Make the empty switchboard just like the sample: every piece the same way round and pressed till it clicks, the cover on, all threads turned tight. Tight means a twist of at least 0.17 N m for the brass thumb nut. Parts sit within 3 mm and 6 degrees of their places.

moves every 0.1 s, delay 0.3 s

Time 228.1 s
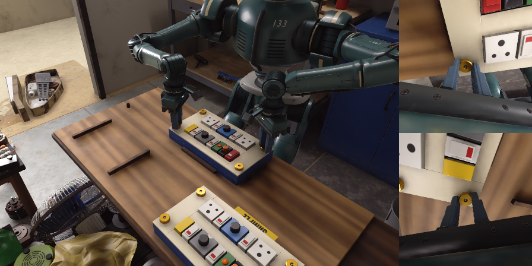C538 R478652459500600500465500406023e445610524 L548653429500600500467500594023e617575410

R500499500500513500500 L500501500500509500500
R500499500500525500500 L500501500500516500500e499498500
R500499501500531500500 L500500500500512500500
R500499501500529499500
R501499500500519499490 L500500500500502500500
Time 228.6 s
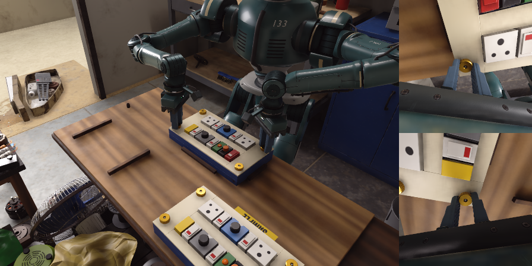C538 R478652459500600500457500410023e445611524 L548653429500600500472500596023e617575410

hold
hold
hold
hold
hold
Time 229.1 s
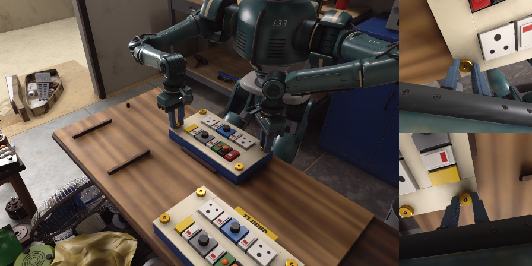C538 R478652459500600500426500433024e445612525 L548653429500600500482500598023e617574410

L500500500500501500510
L500500500500501500508
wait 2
L500500500500493500500
L500500500499479500500
L500500500499469500500
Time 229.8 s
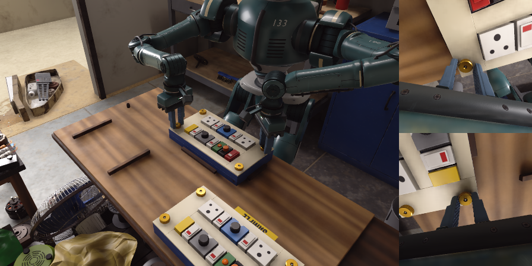C538 R478652459500600500426500433024e445612525 L548653429500600500483500599031e617574410

L500500501500466501500
L500500500500474501500e500498501
L500500500500488500500
L500500500500497500500
hold
